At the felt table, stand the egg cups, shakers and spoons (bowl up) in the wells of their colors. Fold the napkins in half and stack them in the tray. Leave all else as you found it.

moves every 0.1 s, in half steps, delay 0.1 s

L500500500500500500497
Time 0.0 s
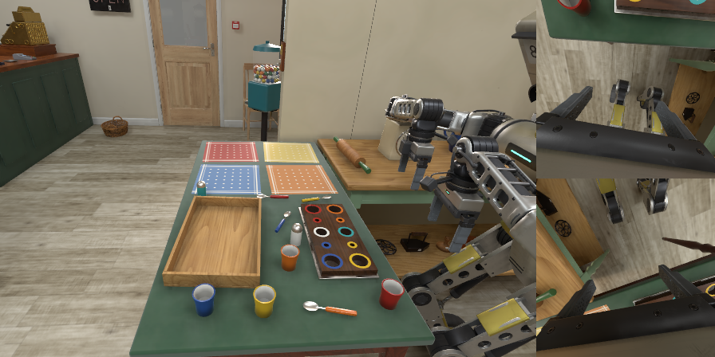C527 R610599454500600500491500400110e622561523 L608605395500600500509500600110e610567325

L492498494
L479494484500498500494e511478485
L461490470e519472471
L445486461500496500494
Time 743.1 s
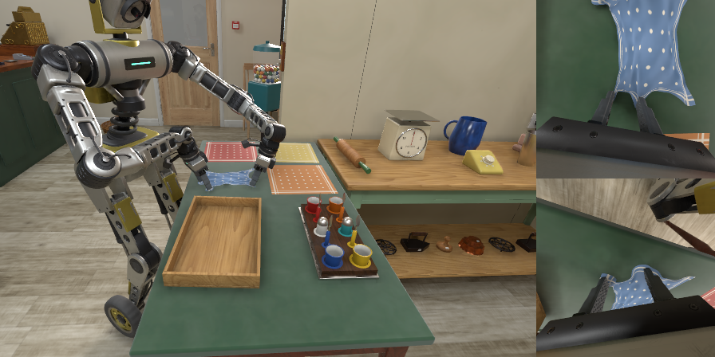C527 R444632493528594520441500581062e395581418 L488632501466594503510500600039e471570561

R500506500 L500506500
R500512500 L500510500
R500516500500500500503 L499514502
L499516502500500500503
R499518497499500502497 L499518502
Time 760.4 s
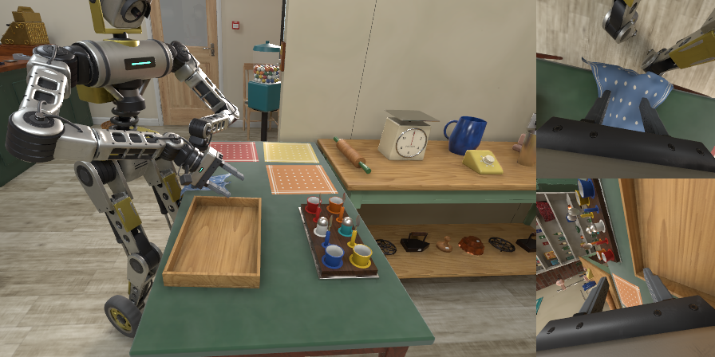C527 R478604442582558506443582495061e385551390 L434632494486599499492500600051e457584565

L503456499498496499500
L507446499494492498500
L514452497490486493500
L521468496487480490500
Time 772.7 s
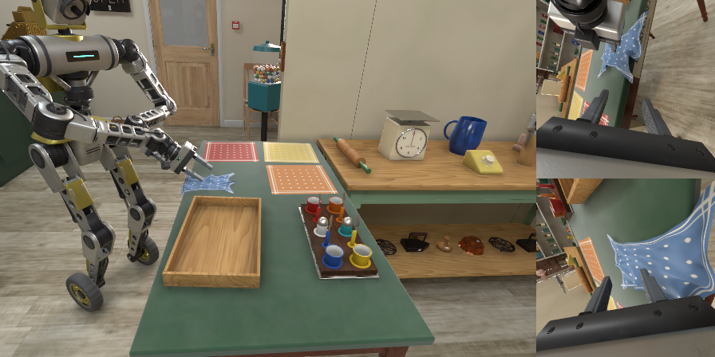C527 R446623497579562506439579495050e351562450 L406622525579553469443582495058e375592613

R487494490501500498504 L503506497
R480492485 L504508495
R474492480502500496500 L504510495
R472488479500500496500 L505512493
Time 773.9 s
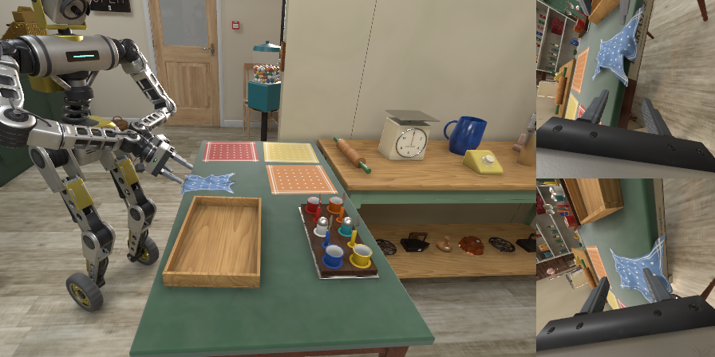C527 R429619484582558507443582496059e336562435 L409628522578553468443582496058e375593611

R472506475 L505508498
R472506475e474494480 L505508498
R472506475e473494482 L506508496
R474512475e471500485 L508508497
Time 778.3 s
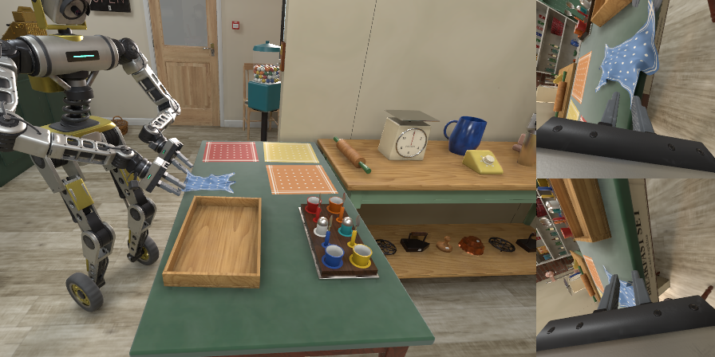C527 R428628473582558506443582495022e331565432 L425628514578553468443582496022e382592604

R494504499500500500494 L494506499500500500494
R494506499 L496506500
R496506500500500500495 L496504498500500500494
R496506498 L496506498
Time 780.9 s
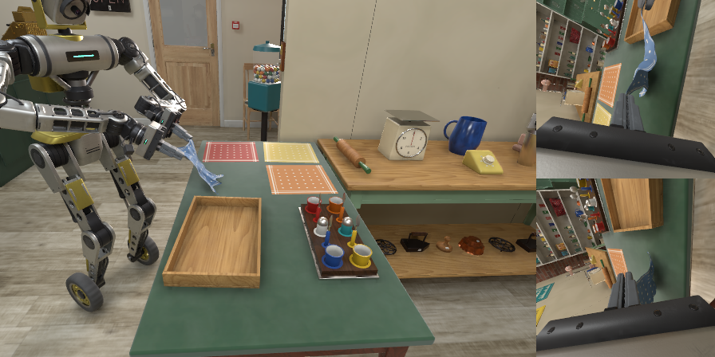C527 R431594473586550506450586497002e331548424 L428594514582546468450587497002e390587601

R490448489500502496500 L494448489501502494500
R486450487500502496500 L490448487502502496500
R483452484502504496500 L485450485502502496500
R479454482502504496500 L483454484500504496500
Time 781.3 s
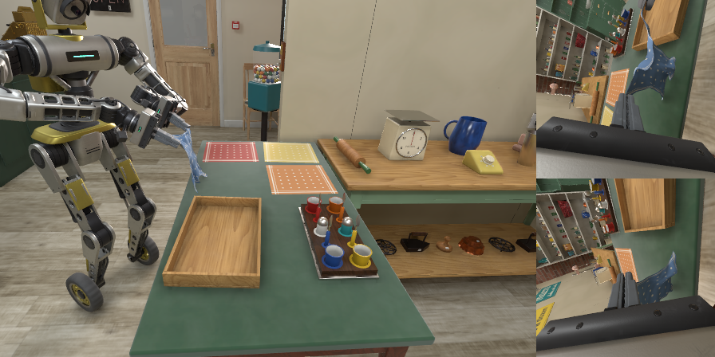C527 R429583470588547504453588497002e328542421 L427583511583544467453588498002e393586595

R477454483500504496500 L484454482500504496500e514490467
R479454484500504496500 L484454482500504496500e516488463
R479454482500502496500 L482454481
R477456482500502496500 L481456483499504497500
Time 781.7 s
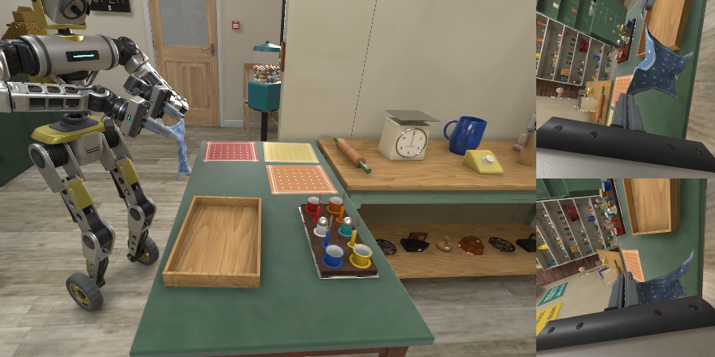C527 R425573467589545502455589499002e322537418 L423573508584541464455590499002e396584588

R479460484 L485460485500504496500
R484466487501504498500 L488466488
R489474491 L490474489
R492482492501502498500 L492482492501502498500
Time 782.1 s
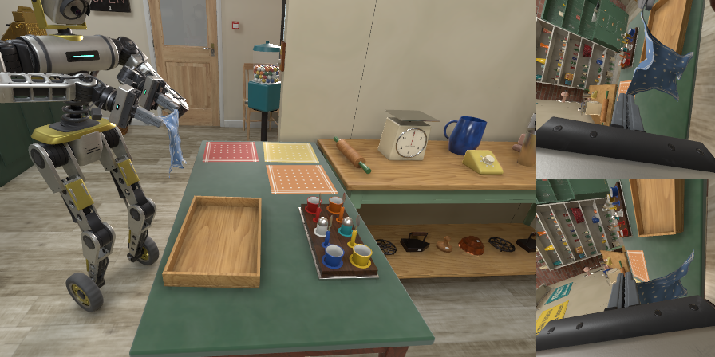C527 R420564463590543500457590500002e316533416 L420564504584540462457590500002e398582580

R495492496 L497492497
hold
hold
hold
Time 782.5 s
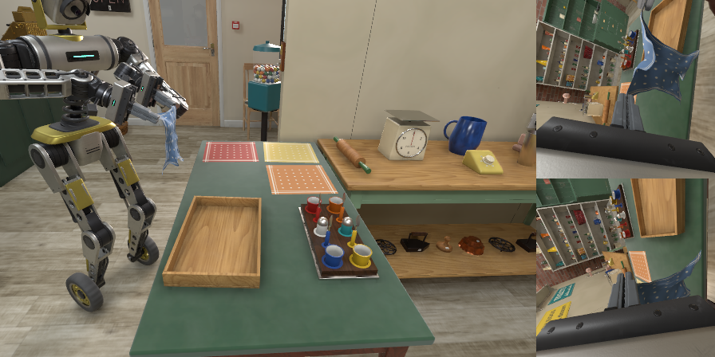C527 R419562462591542500458591501002e315532416 L419562503584539462458591501002e398582578

R500500500 L500500500
hold
hold
hold
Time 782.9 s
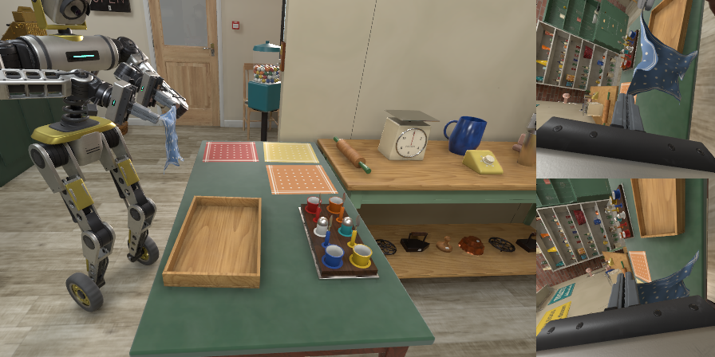C527 R419562462591542500458591501002e315532416 L419562503584539462458591501002e398582578

B502500500
B510500500
B522500500
B535500500
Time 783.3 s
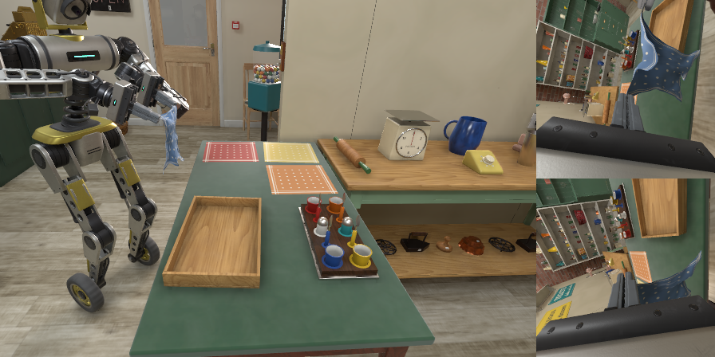C527 R421561461591542499458591501002e316532415 L421561502584539462458591501002e400582577

B545500500
B554500500
B560500500
B564500500
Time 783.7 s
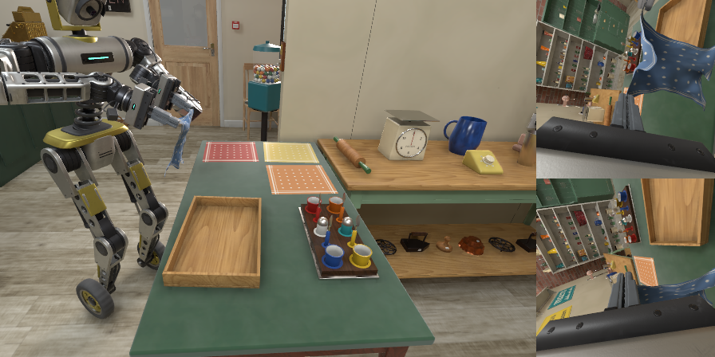C527 R439562452591542500458591501002e332532407 L439562493584539462458591501002e416582569

B565500500
B563500500
B559500500
B554500500
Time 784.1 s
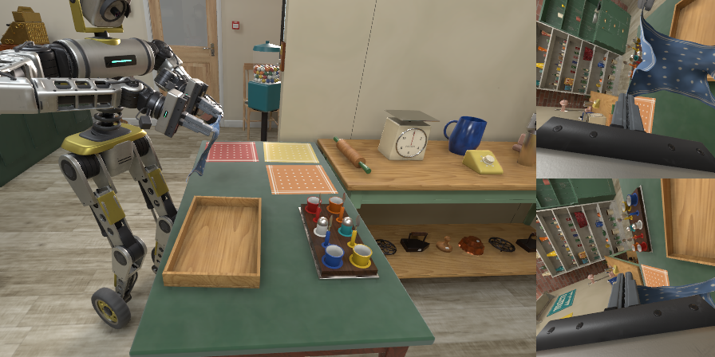C527 R464562439590543500457590501002e357532394 L464562480584539462458591501002e441582556

B546500500
B535500500
B523500500
B511500500
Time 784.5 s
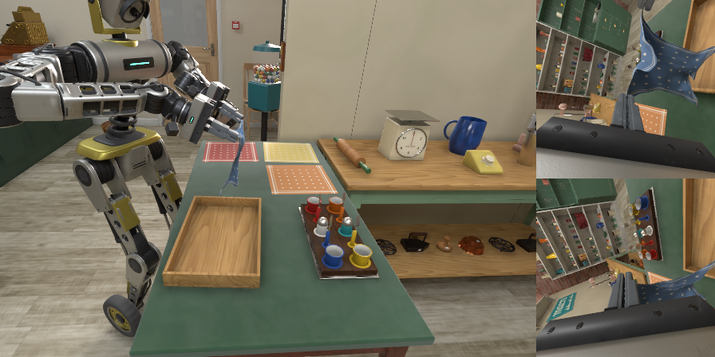C527 R481562431590543500457590501002e375532385 L481562472584539462458591501002e459582547

hold
hold
hold
hold
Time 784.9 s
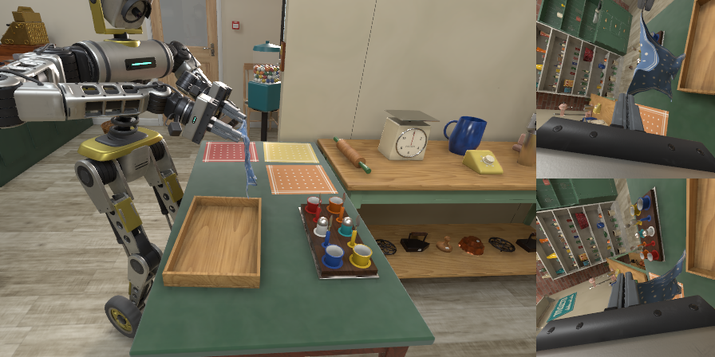C527 R482562430591542500458591501002e378532384 L481562471584539462458591501002e461582546

hold
hold
hold
hold
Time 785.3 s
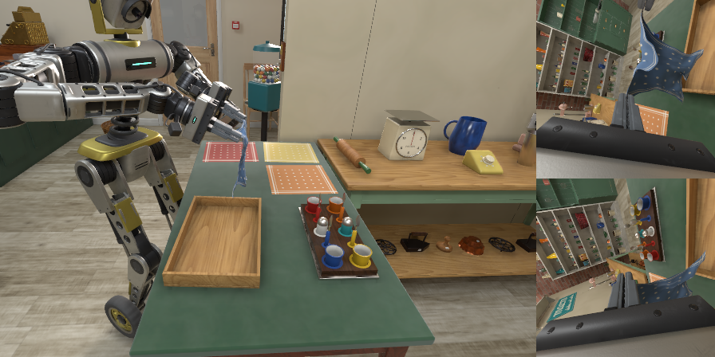C527 R482562430591542500458591501002e378532384 L482562471584539462458591501002e461582546

hold
hold
hold
hold
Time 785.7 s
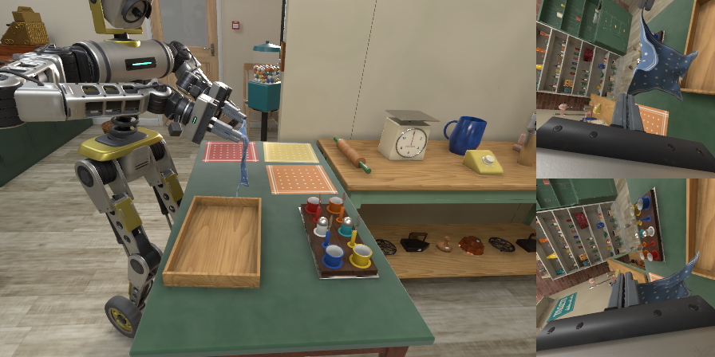C527 R482562430591542500458591501002e378532384 L482562471584539462458591501002e461582546

hold
hold
hold
hold
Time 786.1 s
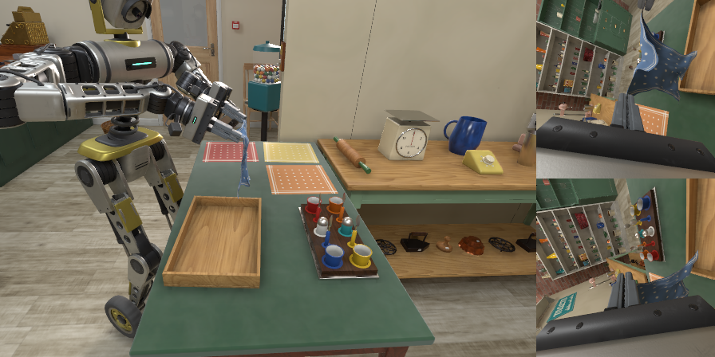C527 R482562430591542500458591501002e378532384 L482562471584539462458591501002e461582546

hold
hold
hold
R493500491 L493500491
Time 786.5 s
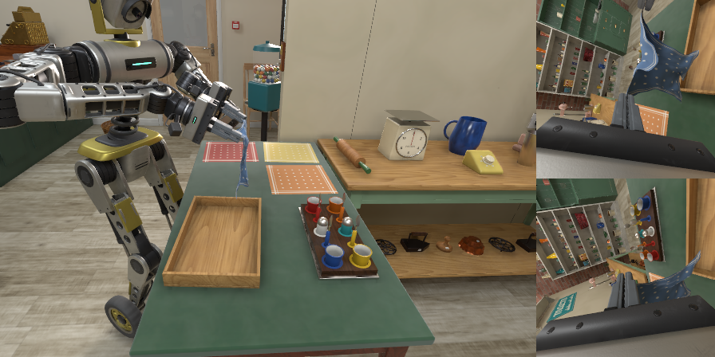C527 R482562430591542500458591501002e378532384 L482562471584539462458591501002e461582546

R485500480 L485500480
R474502469 L475502467
R468502462 L471502461
R466502457 L468502458
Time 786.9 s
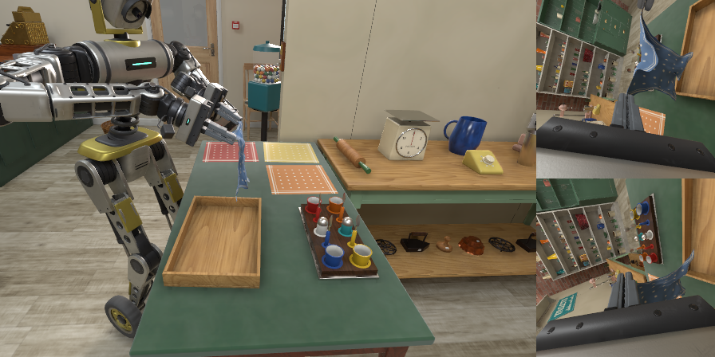C527 R478562425591542500458591501002e373532382 L478562466584539462458591501002e460582541

R467502455 L464502456
R467504455 L464504456e471506452
R465504454 L467504455e459514454
R464504456 L466506457e451518457
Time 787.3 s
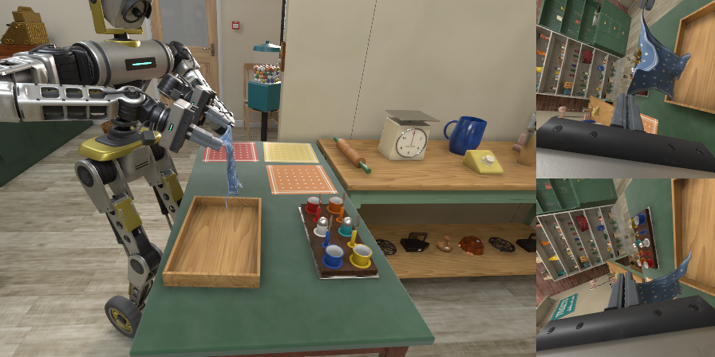C527 R471563416591542500458591501002e360531381 L471563457584539462458591501002e455582531

R466508457 L464508456499502502500e449516462
R466514459499500502500 L464514458e457508468
R466520459 L465520461499500502500
R467526462499500502500 L468526464
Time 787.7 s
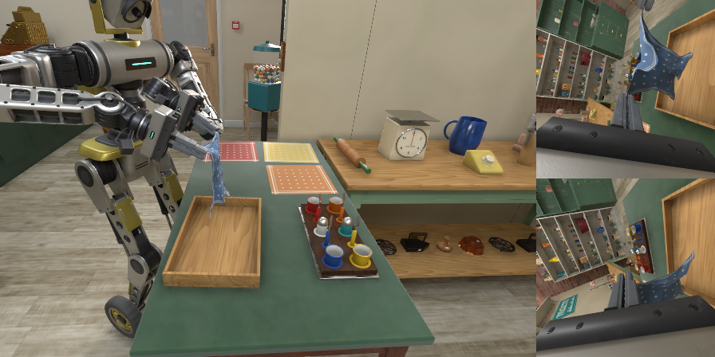C527 R463565407590543499457590500002e348530382 L463565448583540461457590501002e445585522

R467530466498500504500 L467528466501500503500
R472526470 L472526470
R475524476501500503500 L476524474498502504500
R482518481 L482518481
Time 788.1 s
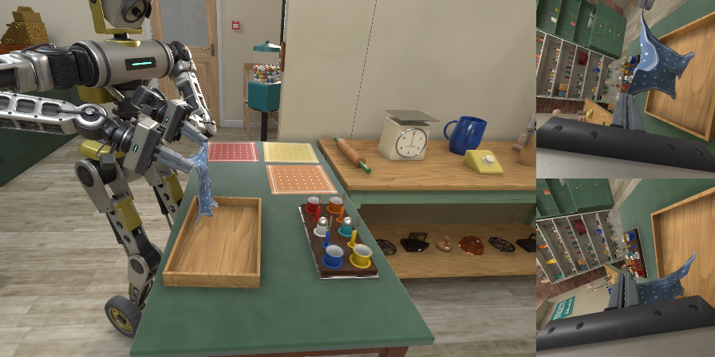C527 R457571400589545499455589500002e340530384 L457571441583541462456590501002e439585517

R489512486 L486512487
R492506492 L492508494502500501500
hold
hold
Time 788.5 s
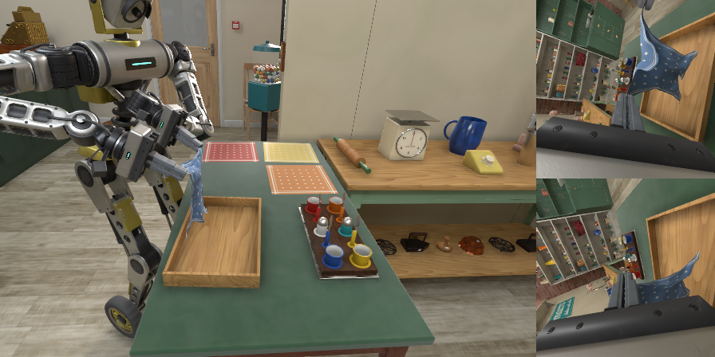C527 R454573397589545499455589500002e336530385 L454573438582542461454589501002e437586516

hold
hold
R500500500
hold
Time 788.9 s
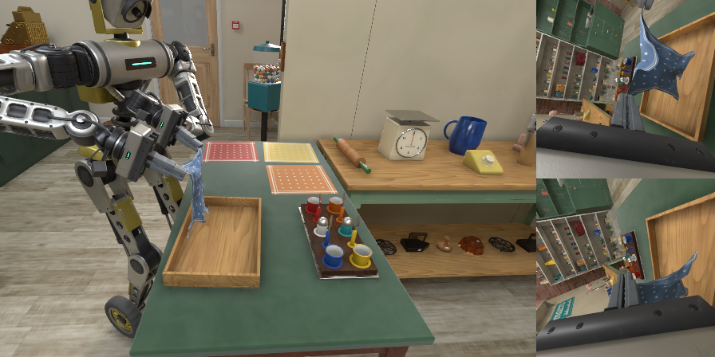C527 R454573397589545499455589500002e336530385 L454573439582543461454589501002e437586516

hold
hold
hold
hold
hold
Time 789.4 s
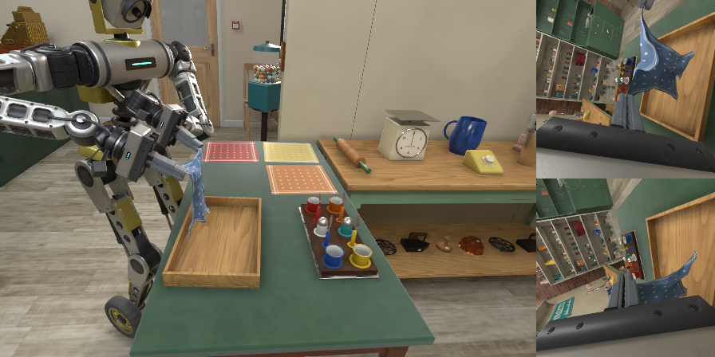C527 R454573397589545500455589500002e336530385 L454573439582543461454589501002e437586516

hold
hold
R496506498499500502500 L496504498
R492512499 L493512497499500502500
R488518497500500504500 L488518497500500504500
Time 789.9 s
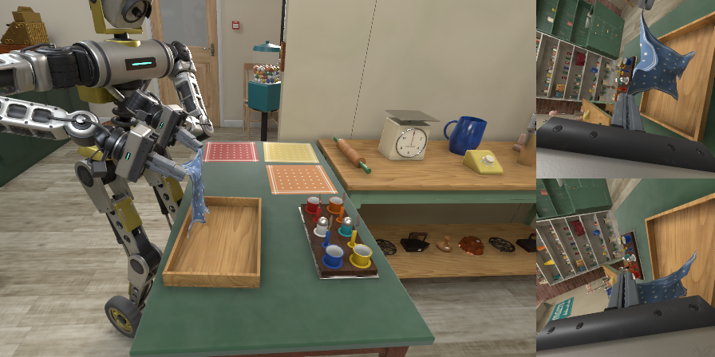C527 R454574397589546499454589500002e336530385 L454574438582543461454589501002e437586516

R484522497500500504500 L484522497500500504500
R485526495499502506500 L485526495500500504500
R488528497499500506500 L488528497500500504500
R499528497499500506500 L499526497499500506500
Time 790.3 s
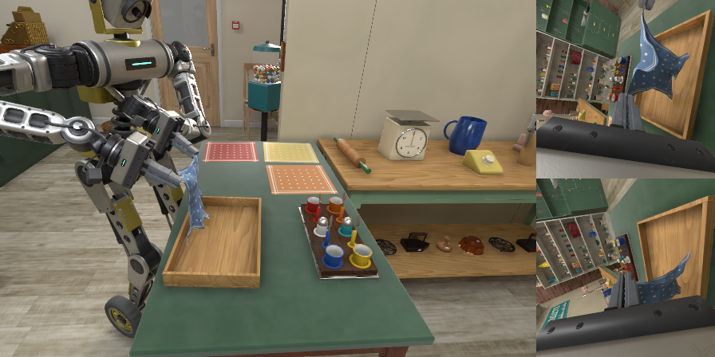C527 R450579397587549499451587500002e335530386 L451579438580545462451587501002e434587517

R512526498501500507500 L512526498499500506500
R520522500 L520522498499500506500
R524518500500500504500 L526518500500500504500
R524518500499500506500 L526516500500500504500
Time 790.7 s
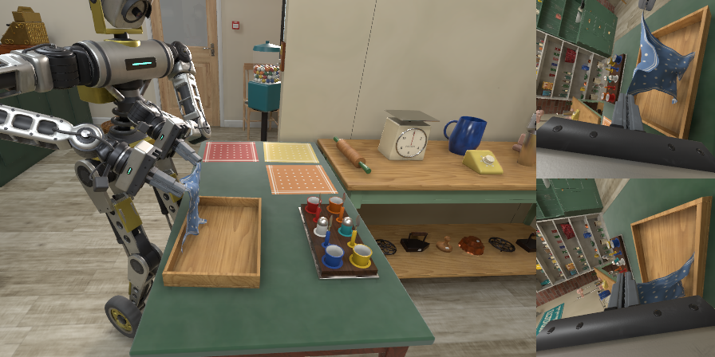C527 R453584396585553499447585500002e339531384 L453584437578549461447585500002e434588519

R527516499 L526518500500500504500
R526516500500500504500 L526518500500500504500
R524518500500500504500 L525518502500500504500
R524518500 L524518500500500504500
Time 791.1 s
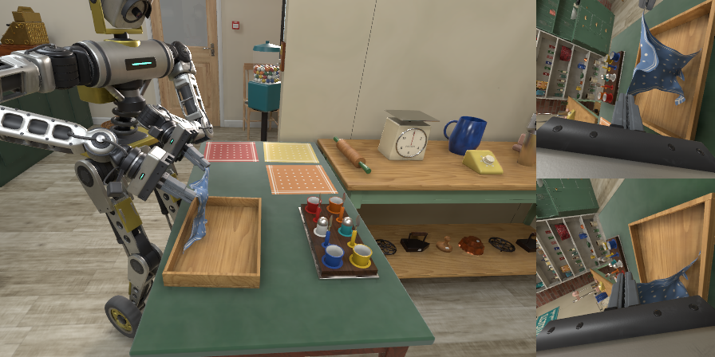C527 R459588396583556499444583500002e346532383 L459588437577551462445583500002e436589521

R524520500500500504500 L524520500500500504500
R524518500500500504500 L524518500500500504500
R524518500500500504500e534502497 L523518501
R523518501500502504500e536502498 L524518500500502504500
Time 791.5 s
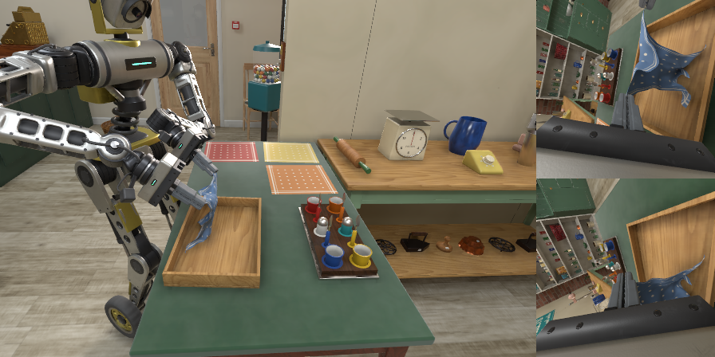C527 R464592396581559499441581500002e353534382 L464592437575554462442581501002e437590523

R524518500e533504499 L526518500
R524520500498500504500 L525518502500500504500
R523520501500500504500 L522520501498500504500
R522520501500500504500 L522522499500500504500
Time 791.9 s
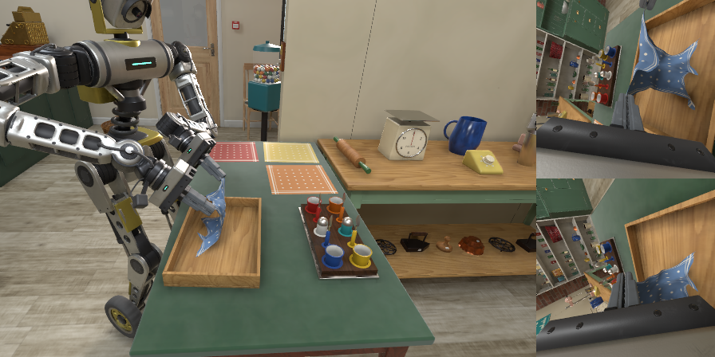C527 R469596396579561499439579500002e360535382 L470595437573556461440580501002e439590525

R522522501500500504500 L524522500500500504500
R522522499500500504500 L524520500500500504500
R522520499500500504500 L522522501500500504500
R522520501500500504500 L522520501500500504500
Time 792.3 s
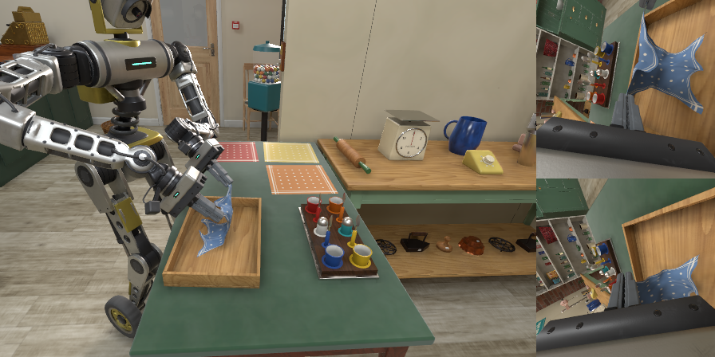C527 R474601396577563499437577501002e367536382 L475600437572558462437578501002e441590527

R522520501498500504500 L522520501500500504500
R520518500498500504500 L520518500498500504500
R516516498 L517516501498500504500
R512510498501500503500 L513512501
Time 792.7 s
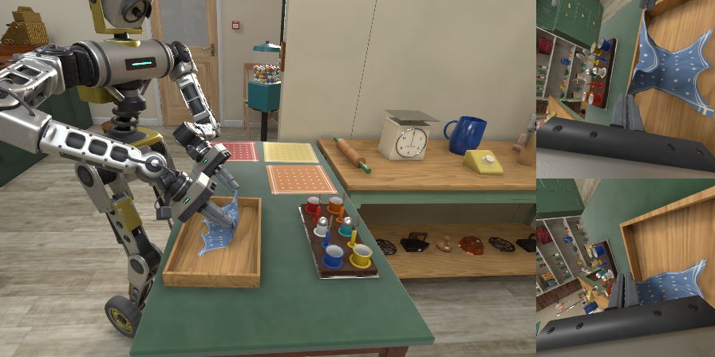C527 R479605396576565499435576500002e373537383 L479604437570560461435576500002e442590528

R508508501 L509508500501500503500
hold
R502502501
R500500500
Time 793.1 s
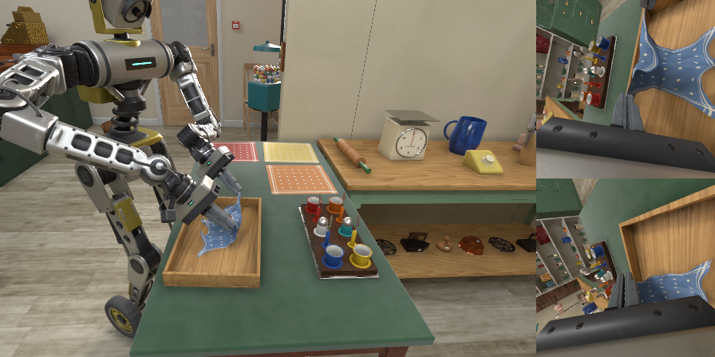C527 R480606396575566499434575500002e376537384 L481606437569561462434575501002e442590529

hold
hold
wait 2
L497500501
hold
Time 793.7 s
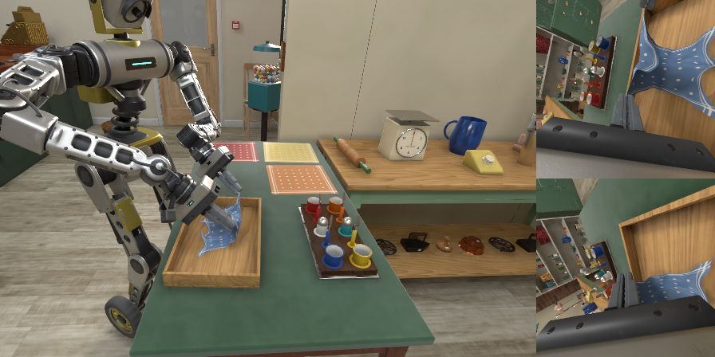C527 R480606396575566499434575500002e376537384 L481606437569561462434575501002e442590529

hold
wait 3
R500500500499500502500
R496502500 L496504500
R491506500501500503500 L489506500499500502500
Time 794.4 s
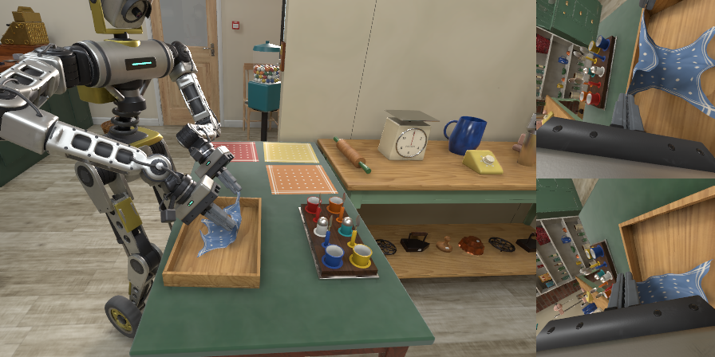C527 R480606396575566499434575500002e376537384 L480606438569561462434575501002e442590529

R484510497500498504500 L482510497500498504500
R481510498499498506500 L477510497499498506500
R478512499499498506500 L477512499499498506500
R479514498499498506500 L477514499499498506500
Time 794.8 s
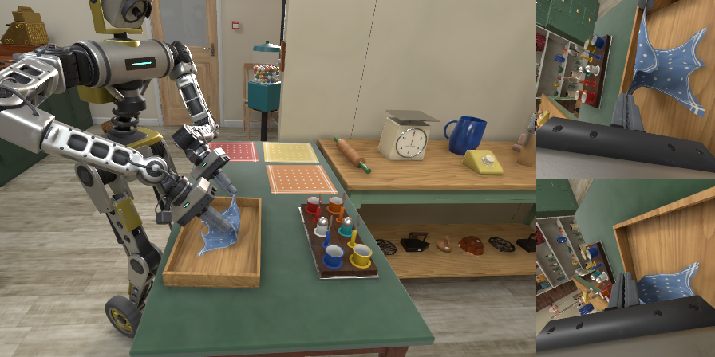C527 R477608396573569500431573500002e375536383 L476608437568563462432573500002e440591528

R479514498499498506500 L475516498499498506500
R479514498499498506500 L475516498501498507500e493502495
R479516498501498507500 L477516497501498507500
R481518498501498507500 L479516498499498506500
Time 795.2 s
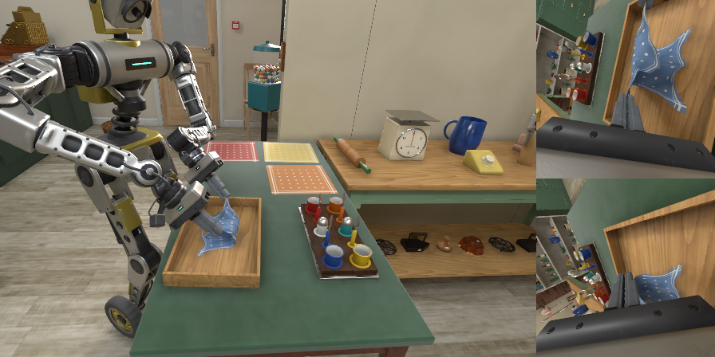C527 R472611395570572501428570498002e373535383 L471611437565566463429570499002e438592527

R483518499499498506500 L479518498499498506500
R483518499499498506500 L479518498499498506500
R481520498499498506500 L477518497499498506500
R482518497499498506500 L479520498499498506500
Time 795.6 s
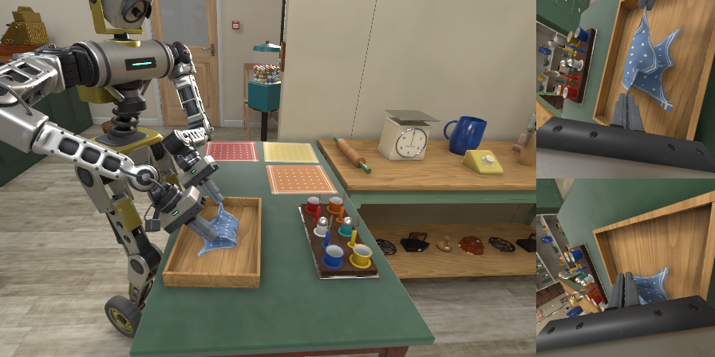C527 R468615395566575502425566497002e372535383 L466615436563569464425567497002e435592527

R481520498501498507500 L479520498499498506500
R484520497499498506500 L481520498499498508500e501500498
R486522498499498508500 L481522498500498509500e507496499
R486524498499498508500 L483524499501498507500e505496498
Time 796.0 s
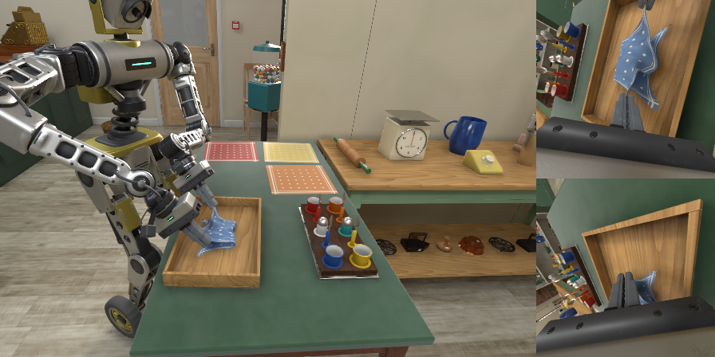C527 R464619394563578503422563496002e372534383 L462619436560572465422563496002e433593526

R487522499499498506500 L484524497499498506500
R487524499499498506500 L486522498499500506500
R489520500499498506500 L487520499499500506500
R489518500500498504500e502508501 L489518500499498506500
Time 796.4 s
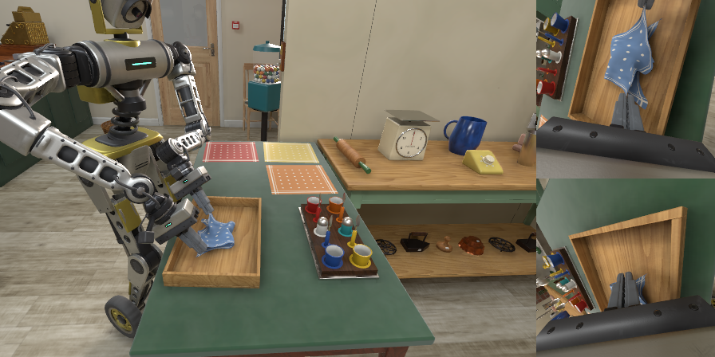C527 R462624394559581503419559494002e374534383 L459624435557574465420559495002e433593526

R492514499500500504500e497510501 L492514499e501500498
R494510498 L494510499499500502500e509496500
R498504499
hold
